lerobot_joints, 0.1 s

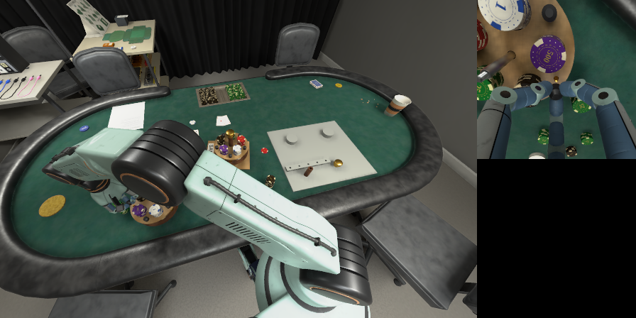R joints -47 47 66 -6 61 -32, 407 468 884, -2 1 -100, 14 99 1, 10, tips 0 -14 145, 11 6 145, -11 6 145. Torso joints 241. Base. Camera 38 179 1477, 51 -25 -83, -44 -90 0
{"j1.pos": -47.2, "j2.pos": 47.5, "j3.pos": 65.8, "j4.pos": -6.5, "j5.pos": 60.7, "j6.pos": -31.9, "grip.pos": 7, "thumb_x.pos": 0.0, "thumb_y.pos": -13.7, "thumb_z.pos": 145.4, "index_x.pos": 10.5, "index_y.pos": 6.1, "index_z.pos": 145.3, "middle_x.pos": -11.0, "middle_y.pos": 6.2, "middle_z.pos": 145.4, "t1.pos": 240.8, "forward.pos": 0.0, "left.pos": 0.0, "turn_left.pos": 0.0}

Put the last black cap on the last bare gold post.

{"j1.pos": -47.1, "j2.pos": 48.5, "j3.pos": 66.1, "j4.pos": -6.5, "j5.pos": 59.3, "j6.pos": -31.5, "grip.pos": 12, "thumb_x.pos": 0.0, "thumb_y.pos": 9.2, "thumb_z.pos": 131.5, "index_x.pos": -16.5, "index_y.pos": -10.9, "index_z.pos": 123.3, "middle_x.pos": 17.6, "middle_y.pos": -10.7, "middle_z.pos": 121.9, "t1.pos": 240.8, "forward.pos": 0.1, "left.pos": -0.1, "turn_left.pos": 0.0}
